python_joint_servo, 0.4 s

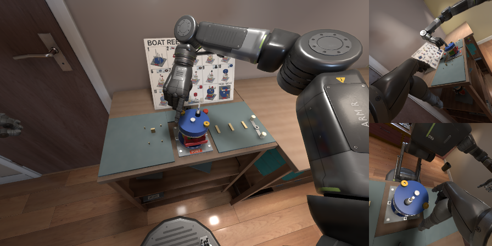R joints 118 22 -107 69 145 -98 -105, 488 -96 142, -1 0 -100, -87 50 1, 70, tips 15 -11 123, 15 105 124, 6 44 74, -10 40 66, -21 39 60. L joints 90 100 -72 109 153 -62 -68, 389 345 186, 21 -45 -87, -37 78 -50, 96, tips 15 12 123, 21 -106 124, 4 -106 125, -13 -107 122, -28 -104 102. Torso joints 182. Base. Head -13 40. Camera 157 -17 460, 63 -17 -76, -22 -97 4
right.servo_j([2.053, 0.392, -1.861, 1.200, 2.528, -1.714, -1.828])
right.gripper.move(0.070)
right.move_thumb(0.015, -0.011, 0.123)
right.move_index(0.015, 0.105, 0.124)
right.move_middle(0.006, 0.044, 0.074)
right.move_ring(-0.010, 0.040, 0.066)
right.move_little(-0.021, 0.039, 0.060)
left.servo_j([1.563, 1.741, -1.258, 1.896, 2.678, -1.083, -1.185])
left.gripper.move(0.096)
left.move_thumb(0.015, 0.012, 0.123)
left.move_index(0.021, -0.106, 0.124)
left.move_middle(0.004, -0.106, 0.125)
left.move_ring(-0.013, -0.107, 0.122)
left.move_little(-0.028, -0.104, 0.102)
torso.move(0.182)
base.move(0.000, 0.000, 0.000)
head.move(-0.227, 0.697)

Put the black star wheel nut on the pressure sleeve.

right.servo_j([2.058, 0.433, -1.853, 1.133, 2.546, -1.646, -1.671])
right.gripper.move(0.043)
right.move_thumb(0.015, 0.008, 0.125)
right.move_index(0.015, 0.086, 0.126)
right.move_middle(0.006, 0.044, 0.073)
head.move(-0.230, 0.697)
